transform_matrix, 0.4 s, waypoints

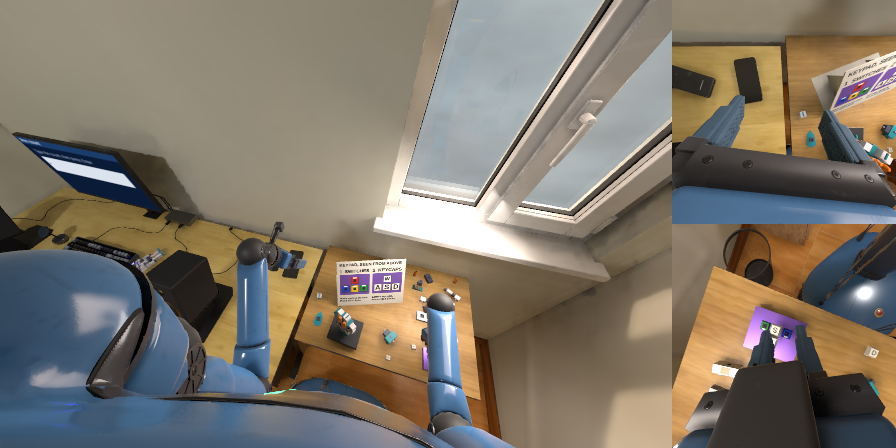R 350 -266 829, -42 -23 -88, -52 85 3, 30. L 467 291 1039, 51 -11 -85, -21 -98 -1, 94. Base. Camera 105 22 1711, 63 18 -76, 28 -96 0
right matrix: -0.741 -0.524 -0.419 0.350 -0.472 0.851 -0.230 -0.266 0.477 0.028 -0.878 0.829; gripper: 0.030
left matrix: 0.831 -0.213 0.514 0.467 -0.184 -0.977 -0.107 0.291 0.525 -0.005 -0.851 1.039; gripper: 0.094
base: 0.000 0.000 0.000

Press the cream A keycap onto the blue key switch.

right matrix: -0.398 -0.884 -0.246 0.363 -0.767 0.468 -0.439 -0.244 0.503 0.014 -0.864 0.829
left matrix: 0.831 -0.213 0.514 0.467 -0.184 -0.977 -0.108 0.291 0.526 -0.005 -0.851 1.039
